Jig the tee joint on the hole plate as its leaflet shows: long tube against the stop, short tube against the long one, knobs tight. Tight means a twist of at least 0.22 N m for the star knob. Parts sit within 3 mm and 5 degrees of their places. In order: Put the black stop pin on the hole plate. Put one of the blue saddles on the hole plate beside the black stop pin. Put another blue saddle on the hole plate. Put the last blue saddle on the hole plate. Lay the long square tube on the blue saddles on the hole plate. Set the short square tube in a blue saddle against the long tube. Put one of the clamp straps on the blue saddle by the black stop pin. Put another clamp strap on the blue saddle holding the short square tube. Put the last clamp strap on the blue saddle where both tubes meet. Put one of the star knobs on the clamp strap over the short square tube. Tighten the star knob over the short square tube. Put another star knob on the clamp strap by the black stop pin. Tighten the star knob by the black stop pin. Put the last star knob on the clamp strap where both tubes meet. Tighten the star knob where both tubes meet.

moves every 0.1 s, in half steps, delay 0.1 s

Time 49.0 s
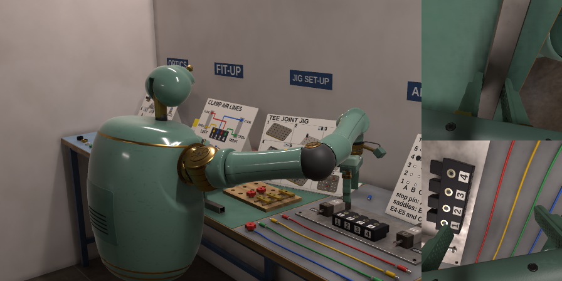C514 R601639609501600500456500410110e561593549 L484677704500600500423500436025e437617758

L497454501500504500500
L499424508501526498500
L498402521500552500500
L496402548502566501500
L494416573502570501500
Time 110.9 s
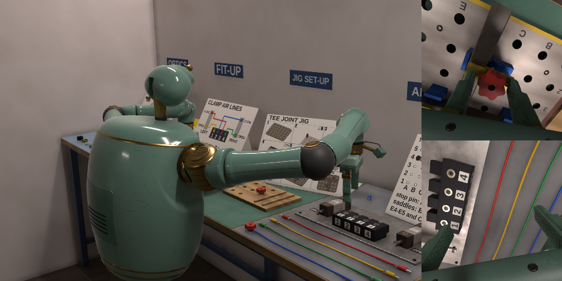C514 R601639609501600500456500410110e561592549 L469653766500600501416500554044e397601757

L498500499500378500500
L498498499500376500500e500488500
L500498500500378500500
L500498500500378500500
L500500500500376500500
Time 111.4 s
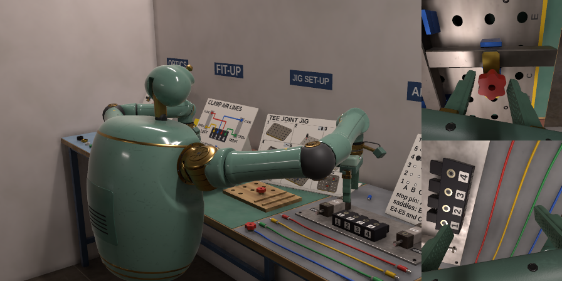C514 R601639609501600500456500410110e561592549 L469653766500600501415501447044e398599757

L500500500500378500500
L498500499498378499500e500488500
L498498499498378499500
L498498499500378500500
L501500498500376500500
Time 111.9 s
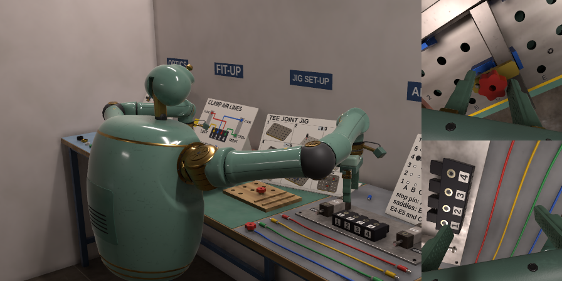C514 R601639609501600500456500410110e561592549 L469653766500600501499501400044e397597757

L501500498500376500500
Re499500502 L500498500500378500500e501486498
L498498499500378500500
L498498499501378498500
L498500499501376498500
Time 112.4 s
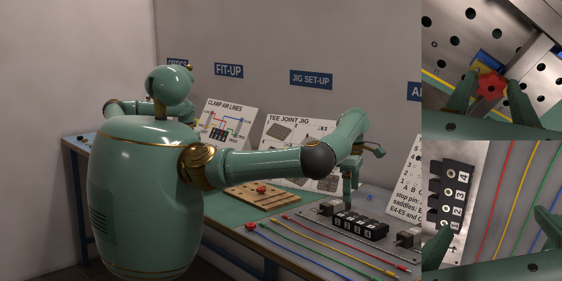C514 R601639609501600500456500410110e561592549 L469653766500600501594501466044e398594756

L498500499498386499500
L500498500498404499500e505486498
L500498500500434500460
L500498500500468500460
L498500499500492500467
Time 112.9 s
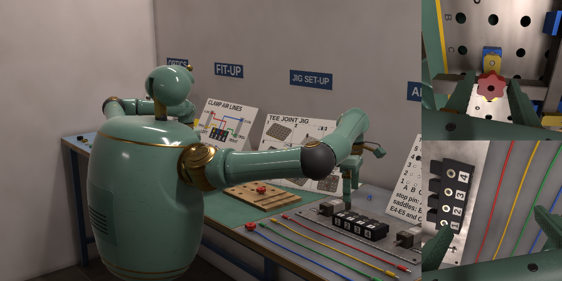C514 R601639609501600500456500410110e561592549 L469653766500600501588500547032e398592756

hold
L500500500500526500500
L500500500500572500500
L500500500500604500500
L498500499500614500500
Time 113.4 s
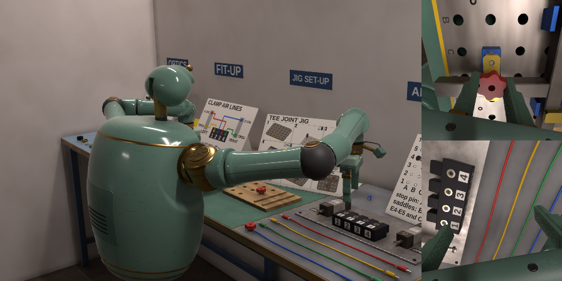C514 R601639609501600500456500410110e561592549 L469653766500600501596500526032e398593756

L498500499502616501500
L498500499502616501500
L500500500502614501500e502504501
L500500500502616501500
L500500500502616501500
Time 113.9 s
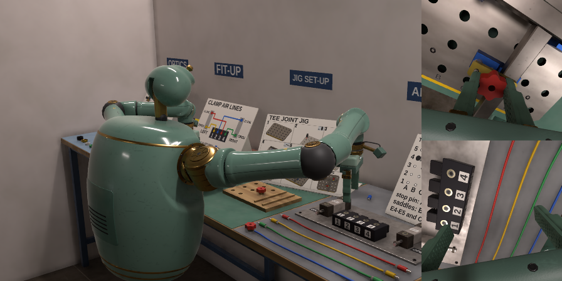C514 R601639609501600500456500410110e561592549 L469653766501600500571500429032e397596756

L500500500502616501500
L500500500502616501500
L498500499503616499500
L500500500503616499500e497500501
L500500500502616501500
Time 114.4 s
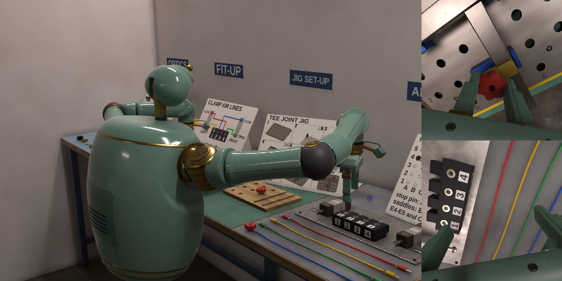C514 R601639609501600500456500410110e561592549 L469653766500600500473500404032e397598757

L500500500502616501500
L500500500503616499500
L500500500501618498500
L500500500501616498500
L500500500501616498500
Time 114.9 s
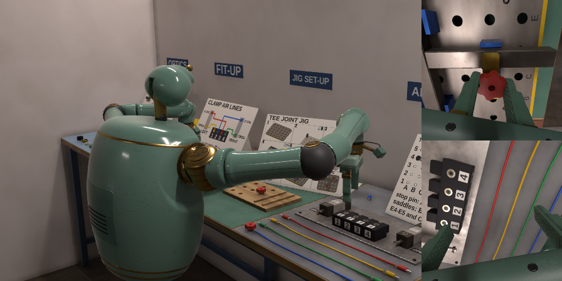C514 R601639609501600500456500410110e561592549 L469653766499600500401499487032e398600757

L500500500501616498500
L500500500501616498500
L500500500501616498500e498502499
L500500500501616498500
L500500500498616499500
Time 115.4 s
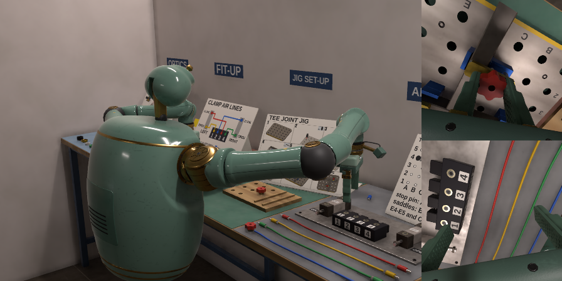C514 R601639609501600500456500410110e561592549 L469653766499600501440499580032e398602757

L500500500498592499500
L500500500498548499500
hold
L500500500500506500500
hold
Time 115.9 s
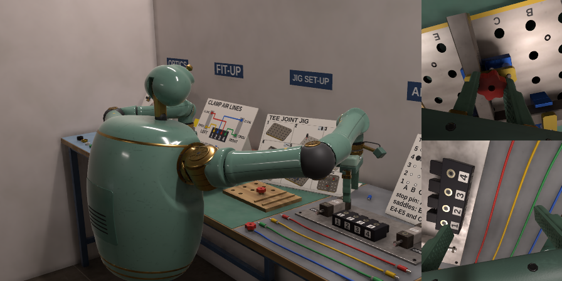C514 R601639609501600500456500410110e561592549 L469653766500600501486499599032e398603757

L500500500500504500514
hold
hold
hold
hold
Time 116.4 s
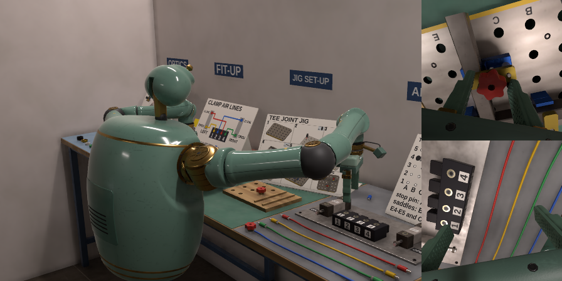C514 R601639609501600500456500410110e561592549 L469653766500600501488499599046e398603757

hold
L500476500
L503454497500496500500
L525446482500470500500
L547456465500442500500
L570472451500422500500e563462510
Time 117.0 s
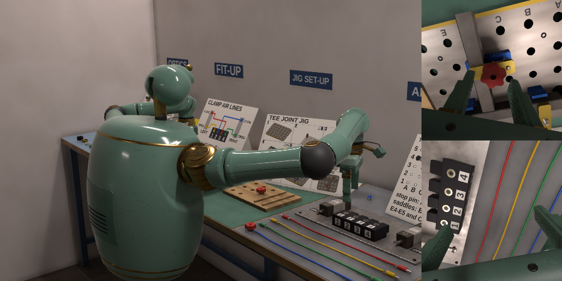C514 R600638609501600500456500410110e561592549 L473645764500600501474499596046e403599758

L579490444500414500500
L583496441500410500500
L585498440500408500500
L585498440499408497500
L584500442499410497500
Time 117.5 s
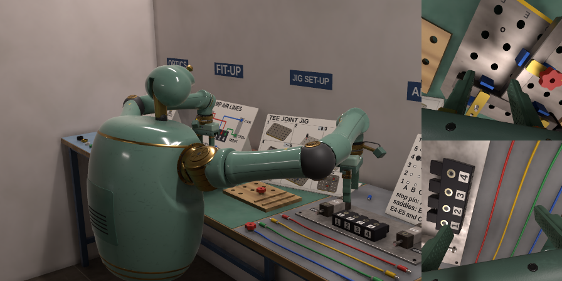C514 R601639609501600500456500410110e561592549 L494642749499600501413499549046e425589759

L583500441501410498500e590456474
L583500441500410500503
L585498440501408498500
L585500440499408497500
L584504442499408497500
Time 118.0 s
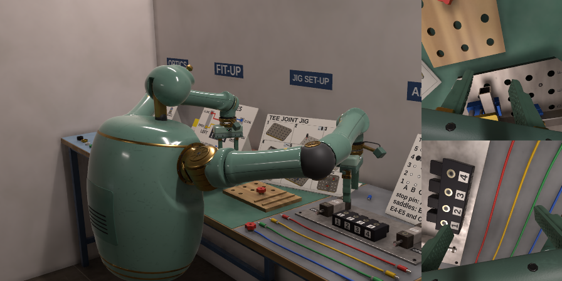C514 R601639609501600500456500410110e561592549 L517642734499600501405500468049e450579749

L584512443499410497500
L581526445501410498500
L576542447501410498500
L558562459499412497500e562524458
L540574471499418497500e545540475
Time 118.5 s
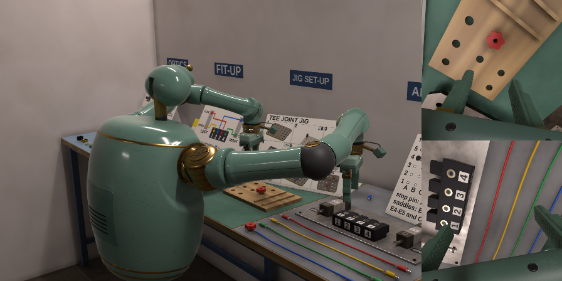C514 R601639609501600500456500410110e561592549 L538649719499600501459501409049e471578735

L521568487499436497500e529544492
L509550495499458497500e513532501
L501526498499480497500e502518505
L498508499
L498500499500500500500
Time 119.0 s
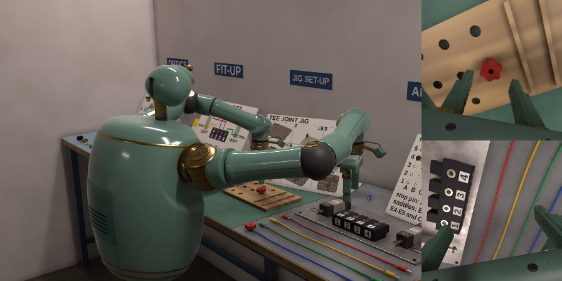C514 R601639609501600500456500410110e561592549 L542662717500600501500501400049e475585734

hold
hold
L499520502
L500540504
L501548503
